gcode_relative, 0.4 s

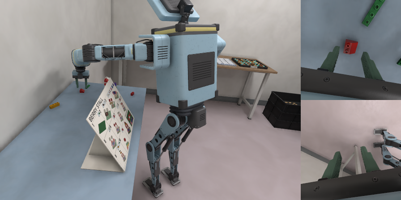R 426 -314 184, 1 0 -100, -99 -11 -1, 44. L 532 479 49, 0 0 -100, -48 -88 0, 50. Base. Camera -782 910 681, 67 -57 -47, -61 -79 9

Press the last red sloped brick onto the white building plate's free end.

T2 G91 G1 X0.2 Y1.0 Z-14.8 A0.0 B0.0 C-0.2 S49.6
